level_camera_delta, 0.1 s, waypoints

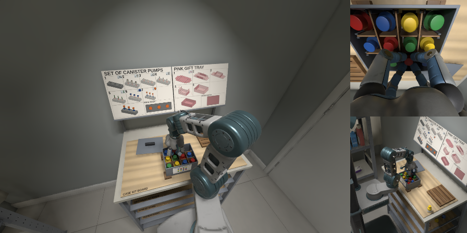R -6 607 457, -3 99 13, -85 -10 51, 19, tips 0 -19 157, 19 0 157, 0 19 157, -19 0 157. Base. Camera 705, 0 60 80, 100 0 0

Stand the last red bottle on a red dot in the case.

R500499500500500500507t500497500i503500500m500504500r497500500 B500500500
